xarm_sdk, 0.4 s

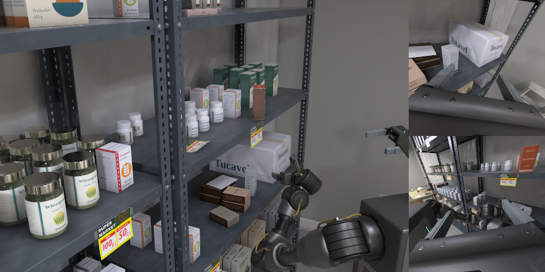R 372 -53 361, 8 99 -7, 98 -7 16, 110. L 647 155 149, 96 -4 -26, -4 -100 0, 96. Camera -750 855 838, 92 -23 -32, -25 -97 -1
right.set_servo_cartesian([371.6, -53.5, 361.1, 114.0, -80.0, 151.7])
right.set_gripper_position(850)
left.set_servo_cartesian([647.0, 154.6, 149.2, 179.3, -74.9, -1.8])
left.set_gripper_position(742)

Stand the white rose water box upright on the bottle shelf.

right.set_servo_cartesian([371.7, -52.7, 330.1, 114.0, -80.0, 151.7])
left.set_servo_cartesian([647.1, 154.5, 117.4, 179.3, -74.9, -1.9])
